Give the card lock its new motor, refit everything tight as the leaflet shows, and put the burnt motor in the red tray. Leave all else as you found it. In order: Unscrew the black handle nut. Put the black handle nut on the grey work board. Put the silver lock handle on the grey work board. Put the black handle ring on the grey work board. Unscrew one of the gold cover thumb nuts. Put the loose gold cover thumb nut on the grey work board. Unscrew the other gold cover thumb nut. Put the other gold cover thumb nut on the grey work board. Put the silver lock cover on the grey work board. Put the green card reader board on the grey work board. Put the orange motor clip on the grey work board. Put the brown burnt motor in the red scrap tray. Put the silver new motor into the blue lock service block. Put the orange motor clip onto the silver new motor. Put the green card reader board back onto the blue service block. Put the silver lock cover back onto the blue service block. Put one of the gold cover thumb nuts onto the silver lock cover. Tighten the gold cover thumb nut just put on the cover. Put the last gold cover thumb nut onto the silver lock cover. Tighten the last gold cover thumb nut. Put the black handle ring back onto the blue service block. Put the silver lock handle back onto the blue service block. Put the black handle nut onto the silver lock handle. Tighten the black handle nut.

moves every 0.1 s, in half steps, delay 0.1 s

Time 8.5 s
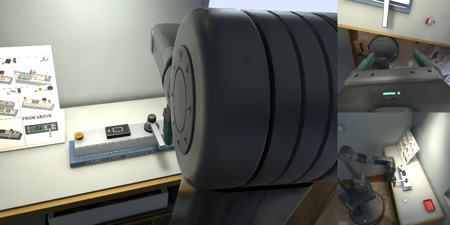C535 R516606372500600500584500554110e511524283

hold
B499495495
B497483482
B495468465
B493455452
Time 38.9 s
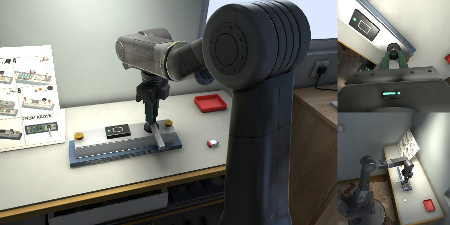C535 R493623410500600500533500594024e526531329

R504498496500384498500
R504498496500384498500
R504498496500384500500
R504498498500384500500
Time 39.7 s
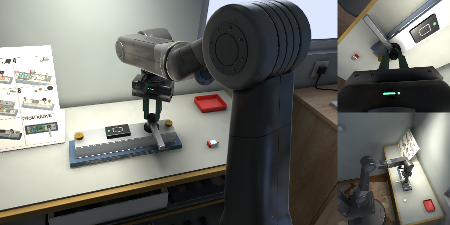C535 R493623409500600500400500502024e526531329

R502500498500446500500
hold
hold
R502500498500500500511
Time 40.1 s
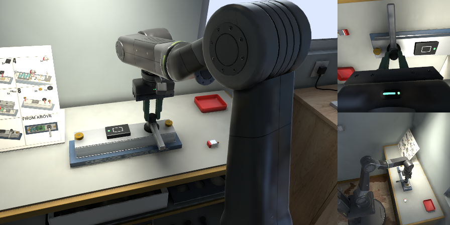C535 R493623409500600500405500467024e526531329

hold
hold
hold
hold
hold
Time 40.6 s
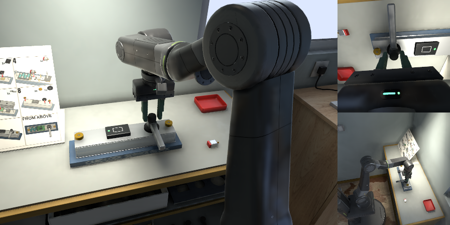C535 R493623409500600500406500467035e526531329

R500498498500504500500
R500498498500540500500
R502498498502586500500
R502498498502610500500
R500498498500616500500
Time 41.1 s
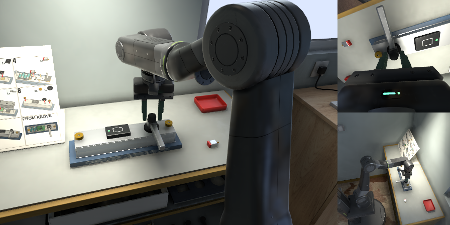C535 R493623409500600500400500499035e526531329

R500498500500618500500
R502498500500616500500
R502498498500616500500
R500498498500616500500
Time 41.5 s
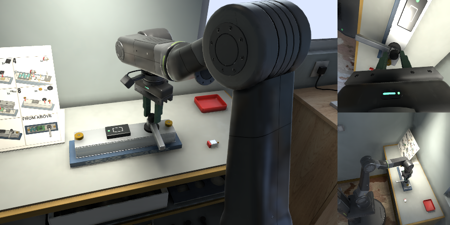C535 R493623409500600500445500584035e526531329

R500498498500616500500
R502500498500616500500
R502500498500616500500
R500498498500616500500
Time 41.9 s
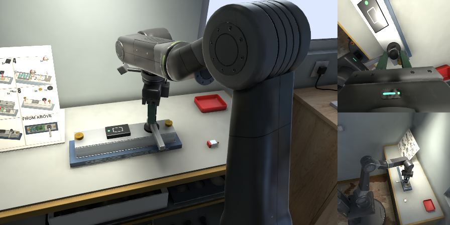C535 R493623409500600500520500598035e526531329

R500498498500618500500
R502498498500618500500
R502498498500616500500
R500498498500616500500
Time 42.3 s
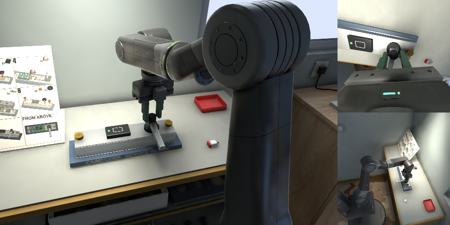C535 R493623409500600500589500545035e526532329

R500500498500616500500
R502500498500616500500
R502498498502616500500
R500498498502616500500
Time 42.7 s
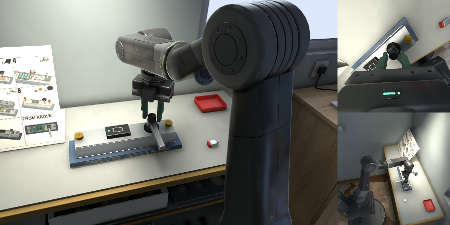C535 R493623409500600499586499449035e526531329

R500498498500616500500
R502498498500616500500
R502498498500616500500
R500498498500616502500
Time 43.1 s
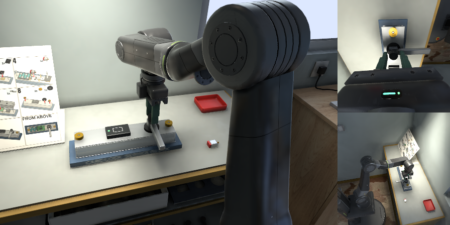C535 R493623409500600500515500401035e526531329

R500500498502616500500
R502500498500614500500
R500498498500578500500
R502498498500530500500
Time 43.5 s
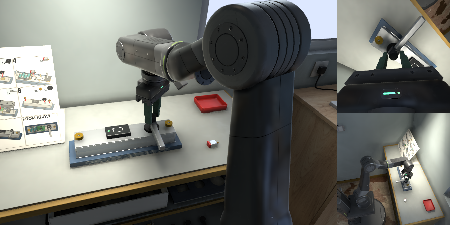C535 R493623409500600500442500419035e526531329

hold
hold
R500498500500500500465
hold
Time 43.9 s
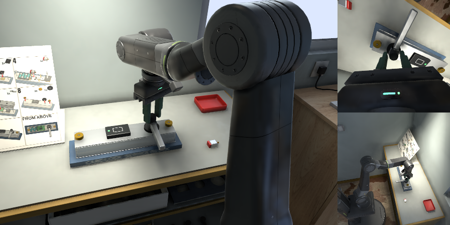C535 R493623409500600500431500427035e526531329

hold
hold
hold
hold
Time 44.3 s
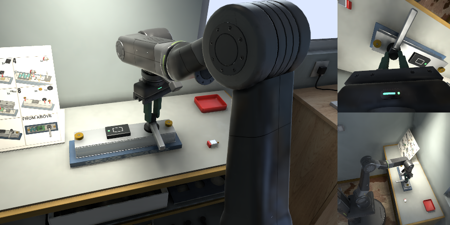C535 R493623409500600500431500427025e526532329

R502498498502496500500
R502498498502460500500
R502498498500414500500
R502498496500390500500
R502498496500386500500
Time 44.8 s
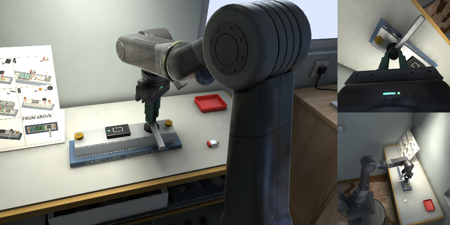C535 R493623409500600500458500409025e526531329

R502498496500384500500
R502498496500384500500
R502498496500384500500
R502498496500384500500
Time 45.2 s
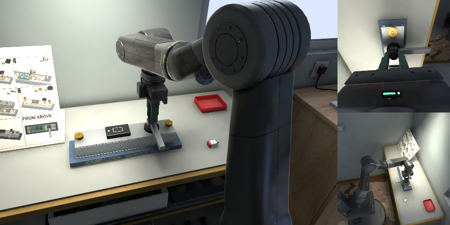C535 R493623410500600500544500410025e526531329

R502498496500386500500
R502498496500386500500
R502498496500384500500
R502498496500384500500
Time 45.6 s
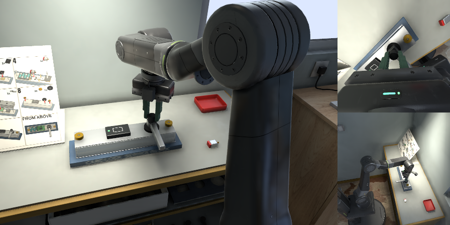C535 R493623410500600500597500476025e526531329

R502500496500384500500
R502498496500386500500
R502496496500386498500
R502494496500388498500
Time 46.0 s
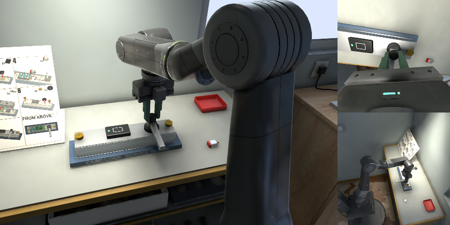C535 R493623410500600500580500560025e526531329

R502496496498424500500
R502498496498470500500
R502498498
hold
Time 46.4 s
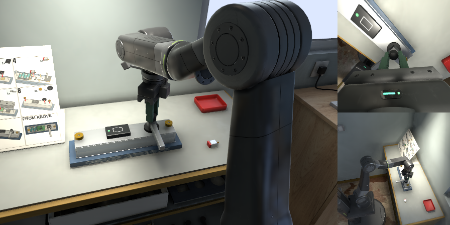C535 R493622409500600500535500594025e526531329

hold
R502484496
R502468498500502500500
R499468514500518500500
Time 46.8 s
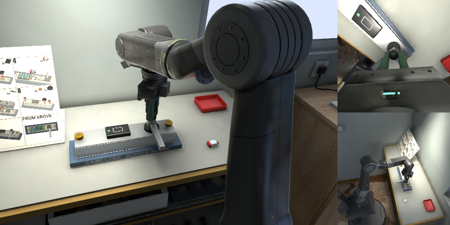C535 R493620409500600500535500594025e526531329

R491482533500536500500
R482510555500556500500
R479534568500572500500
R479558572500576500500
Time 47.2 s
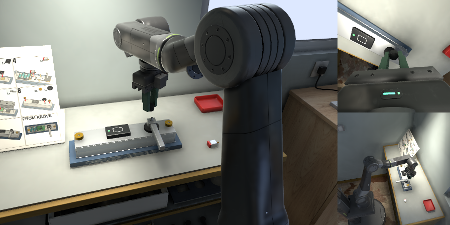C535 R491619418500600499564500577025e524534334

R479572568502570500500
R482578555502558500500
R488582539502542500500
R494570521502524500500
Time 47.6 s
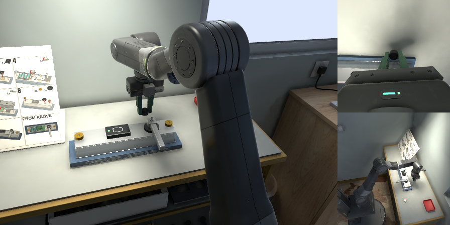C535 R486638433501600499594500535025e515546352

R499552508502510502500
R502532500502504502500
R502520498
R500508498
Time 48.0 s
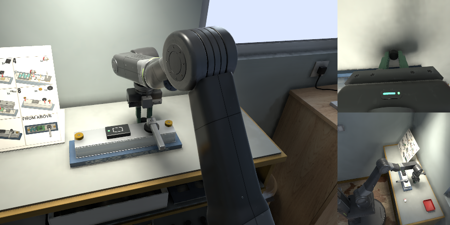C535 R486646434500600500596500530025e513548355

R500502498
hold
hold
R500498498500500500516
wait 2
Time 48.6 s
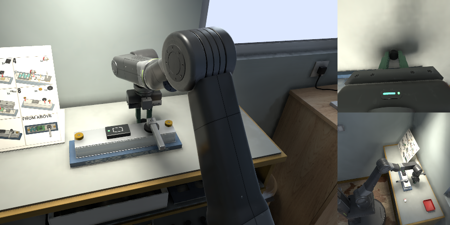C535 R485647434500600500595500530025e513549355

hold
hold
hold
R502492496
R505478488
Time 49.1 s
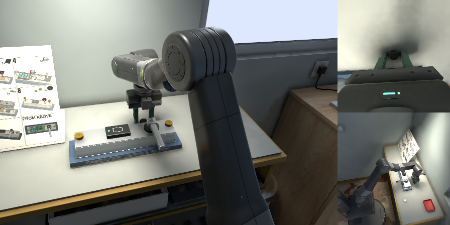C535 R485647434500600500595500530041e513549355

R509460475
R515442455
R520428440
R523424430
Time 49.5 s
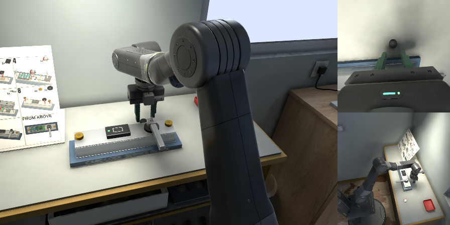C535 R488635425500600500595500530041e518540345

R523430428
R521442436
R515456449
R509474467
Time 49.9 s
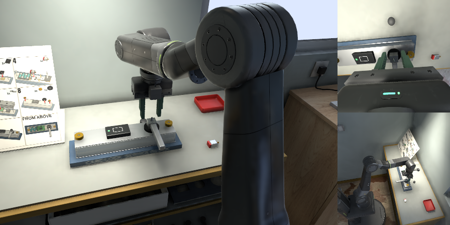C535 R493622412500600500595500530041e525532331

R506488481
R503494490
R502498496
hold
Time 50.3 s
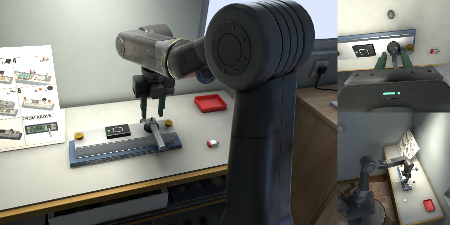C535 R493620409500600500595500530041e527531328

hold
R500510498
R500522498
R502530500
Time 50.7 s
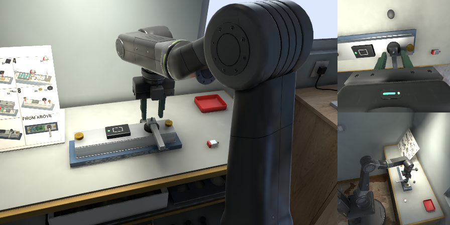C535 R493622409500600500595500530041e526531329

R502532498
R500526498
R500518498
R502508498
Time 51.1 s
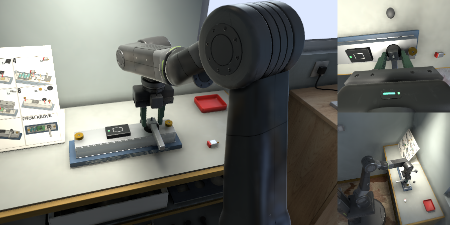C535 R493629409500600500595500530041e525532331

R502502498
hold
hold
R500498498500500500460
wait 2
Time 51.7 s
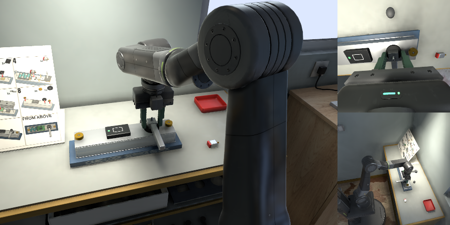C535 R493630409500600500595500530041e525532331

hold
hold
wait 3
R502476498
R502454498
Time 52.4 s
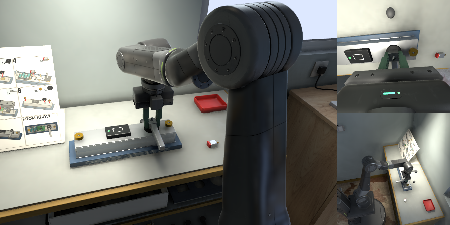C535 R493628409500600500595500530026e525532331

R502442500
R504442504
R516456524
R527480549
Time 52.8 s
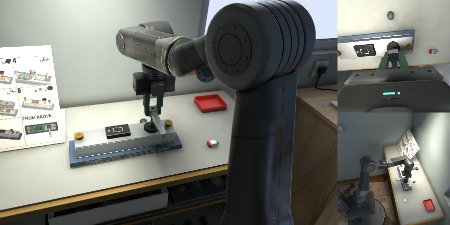C535 R494617410500600500595500530026e527531328

R539510574
R547532589
R553546594
R551550594
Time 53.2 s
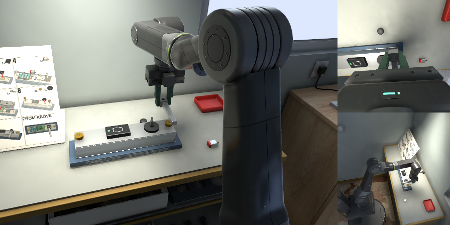C535 R503621428500600499595500530026e526536340

R549554591
R549558587
R544558581
R537556570
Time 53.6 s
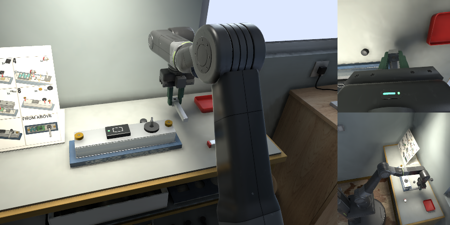C535 R513634448500600499595500530026e526547358

R524552545
R510548519
R504534502
R500522498
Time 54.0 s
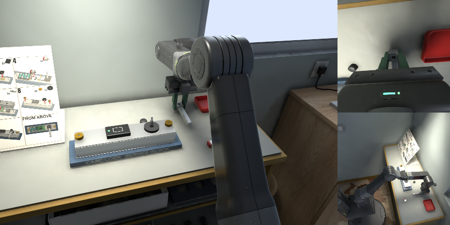C535 R518645457500600500595500530026e526556369

R500508498
hold
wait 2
R500498498500500500532
hold
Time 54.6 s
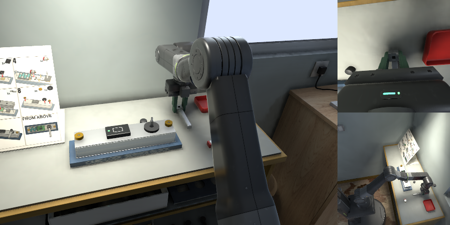C535 R518647457500600500595500530026e526557370

hold
hold
hold
hold
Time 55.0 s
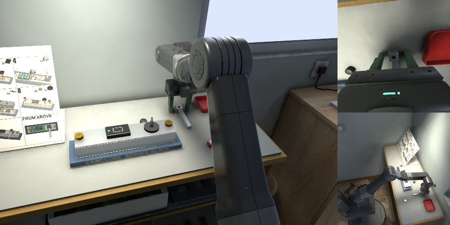C535 R518647457500600500595500530058e526557370

R500488498
R500466498
R495454489
R487454473
R473458447
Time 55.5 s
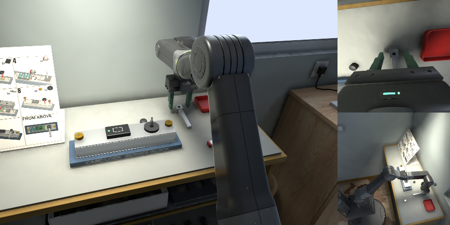C535 R517641456500600500595500530058e527554368

R459456424
R451458407
R450460400
R448462398
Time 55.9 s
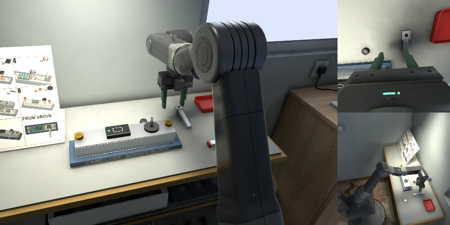C535 R509632441500600500595500530058e525544354

R448464400
R451470407
R458476417
R470484439
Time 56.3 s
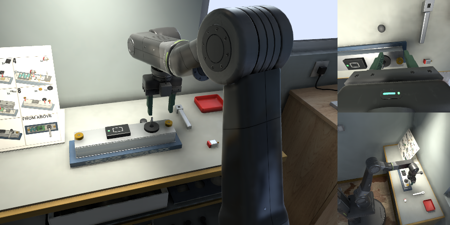C535 R497624417500600501595500530058e526533333

R482492462
R490496479
hold
hold
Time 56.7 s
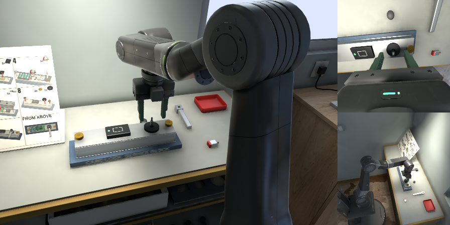C535 R493623410500600500595500530058e526531329

hold
R502512498
R502524498
R500530500
R500532500
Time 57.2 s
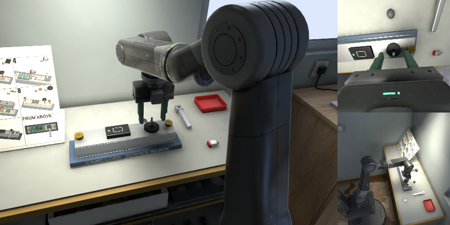C535 R493626409500600500595500530058e526532330

R500528498
R502518498
R502506498
hold
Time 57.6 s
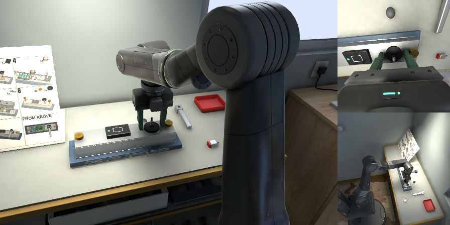C535 R493632410500600500595500530058e524533332

hold
R500500498500500500460
R500500498500500500460
R500498498500500500460
